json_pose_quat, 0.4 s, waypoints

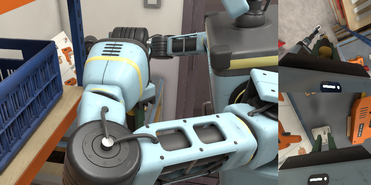R 570 -383 943, -1 0 -100, -100 3 1, 20. L 288 146 1154, -4 1 -100, 72 -70 -3, 29. Base. Camera 185 719 1571, 14 -86 -49, -99 -16 0
{"right": {"position": [0.570, -0.383, 0.943], "rotation": [0.001, 0.696, -0.718, -0.003], "gripper": 0.020}, "left": {"position": [0.288, 0.146, 1.154], "rotation": [0.012, -0.921, -0.389, 0.014], "gripper": 0.029}, "base": [0.000, 0.000, 0.000]}

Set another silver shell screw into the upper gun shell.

{"right": {"position": [0.569, -0.382, 0.920], "rotation": [0.004, 0.695, -0.719, -0.002]}, "left": {"rotation": [0.015, -0.921, -0.389, 0.014], "gripper": 0.000}}
